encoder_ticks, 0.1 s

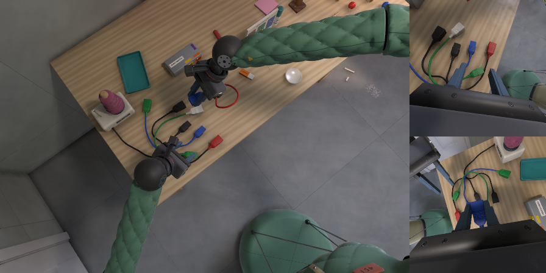R joints 124 14 -131 89 -23 41 -56, 826 118 206, -2 54 -84, 100 1 -1, 28. L joints 47 54 -38 119 -93 79 -20, 706 224 120, 19 -56 -80, -95 -32 0, 51. Torso joints 516. Camera 547 239 1007, 19 -11 -98, -49 -87 0
3460,2212,556,3063,1792,2519,1413,28,2584,2667,1621,3400,995,2949,1823,51,516

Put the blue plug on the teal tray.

3460,2176,547,3016,1771,2487,1526,0,2584,2667,1621,3400,995,2949,1824,51,516
